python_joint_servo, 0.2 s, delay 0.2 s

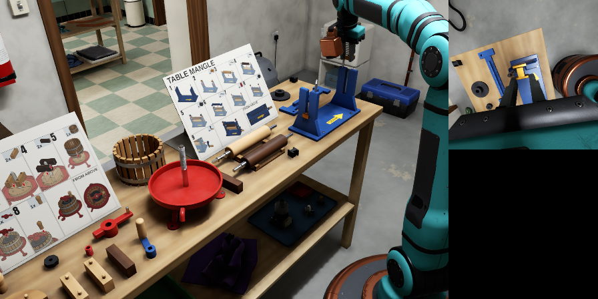R joints 34 4 89 -10 81 -120, 587 -403 225, -1 -20 -98, -100 5 0, 25. Base. Camera -119 894 765, 61 -57 -55, -70 -71 -4
arm.servo_j([0.596, 0.066, 1.557, -0.175, 1.408, -2.102])
arm.gripper.move(0.025)
base.move(0.000, 0.000, 0.000)

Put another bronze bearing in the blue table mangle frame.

arm.servo_j([0.598, 0.060, 1.605, -0.170, 1.358, -2.149])
arm.gripper.move(0.000)
